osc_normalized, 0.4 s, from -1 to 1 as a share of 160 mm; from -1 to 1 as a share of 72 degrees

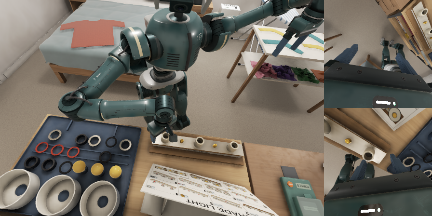R 362 -231 124, 0 -1 -100, 20 -98 1, 68. L 350 331 401, 0 0 -100, 0 -100 0, 110. Base. Camera 609 -397 736, -50 31 -81, 45 89 7

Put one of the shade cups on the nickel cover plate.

[-0.251, -0.554, -0.018, 0.006, 0.003, 0.000, -0.23, 0.000, 0.000, 0.000, 0.000, 0.000, 0.000, -1.00, 0.000, 0.000, 0.000]
